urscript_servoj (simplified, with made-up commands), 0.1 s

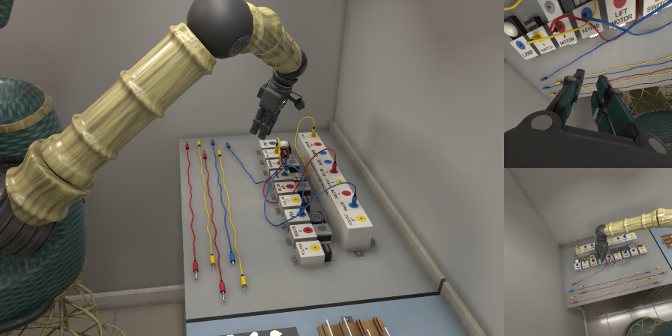R joints 132 9 41 88 -16 -62 87, 734 91 197, -23 28 -93, -78 -62 1, 24. Torso joints 584. Base. Camera 175 -1055 810, 36 78 -51, 91 -42 1
servoj([2.3099, 0.1536, 0.7226, 1.5366, -0.2756, -1.0809, 1.5240])
rq_move(201)
set_torso([0.584])
set_base([0.000, 0.000, 0.0000])

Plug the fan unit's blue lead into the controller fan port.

servoj([2.2817, 0.1552, 0.7445, 1.5362, -0.1640, -0.9739, 1.6527])
set_torso([0.583])
set_base([0.000, 0.000, 0.0001])
